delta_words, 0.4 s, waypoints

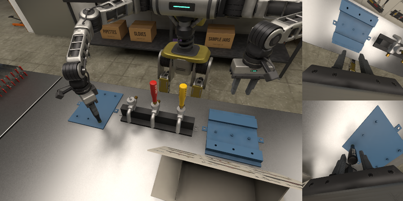R -298 545 474, 0 100 0, -62 0 79, 41. L 292 441 436, 0 100 -1, -99 0 12, 40. Base. Camera 1498, -6 73 68, 100 8 0

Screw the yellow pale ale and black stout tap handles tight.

R right 0 close 40 B500500500
